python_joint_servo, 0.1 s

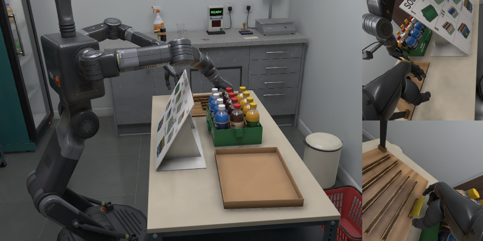R joints 98 30 -123 73 -112 55 -93, 628 -249 69, -3 5 -100, 87 -49 -5, 49, tips 15 3 124, 15 90 125, 6 44 75, -10 40 66, -21 39 60. L joints 96 22 -108 90 103 -38 -13, 469 -38 114, 0 0 -100, -26 97 0, 40, tips 15 -19 124, 24 -74 126, 6 -74 125, -10 -41 66, -22 -39 59. Torso joints 365. Base. Camera -410 -1487 731, 48 76 -43, 83 -55 -4
right.servo_j([1.708, 0.519, -2.143, 1.269, -1.954, 0.967, -1.619])
right.gripper.move(0.049)
right.move_thumb(0.015, 0.003, 0.124)
right.move_index(0.015, 0.090, 0.125)
right.move_middle(0.006, 0.044, 0.075)
right.move_ring(-0.010, 0.040, 0.066)
right.move_little(-0.021, 0.039, 0.060)
left.servo_j([1.672, 0.382, -1.879, 1.577, 1.798, -0.665, -0.219])
left.gripper.move(0.040)
left.move_thumb(0.015, -0.019, 0.124)
left.move_index(0.024, -0.074, 0.126)
left.move_middle(0.006, -0.074, 0.125)
left.move_ring(-0.010, -0.041, 0.066)
left.move_little(-0.022, -0.039, 0.059)
torso.move(0.365)
base.move(0.000, 0.000, 0.000)

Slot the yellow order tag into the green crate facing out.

right.servo_j([1.707, 0.521, -2.143, 1.271, -1.955, 0.967, -1.617])
right.gripper.move(0.042)
right.move_thumb(0.015, 0.009, 0.124)
right.move_index(0.015, 0.083, 0.125)
left.move_thumb(0.015, -0.020, 0.124)
left.move_ring(-0.010, -0.041, 0.065)
left.move_little(-0.021, -0.039, 0.059)
